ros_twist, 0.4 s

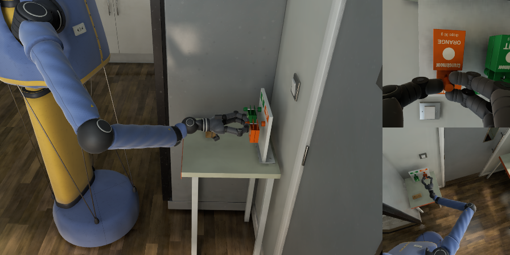R 936 -35 180, 93 36 0, -36 93 0, 4, tips 0 -15 159, 15 13 160, -15 9 161. Base. Camera 1073 -1337 1073, -24 78 -58, 95 30 0

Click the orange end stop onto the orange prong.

twist: {linear: {x: 0.029, y: 0.009, z: 0.001}, angular: {x: 0.00, y: 0.00, z: 0.00}}
gripper: {position: 0.000}
thumb: {thumb_x: 0.000, thumb_y: 0.023, thumb_z: -0.017}
index: {index_x: 0.000, index_y: -0.018, index_z: -0.014}
middle: {middle_x: 0.000, middle_y: -0.017, middle_z: -0.009}
cmd_vel: {linear: {x: 0.000, y: 0.000}, angular: {z: 0.000}}
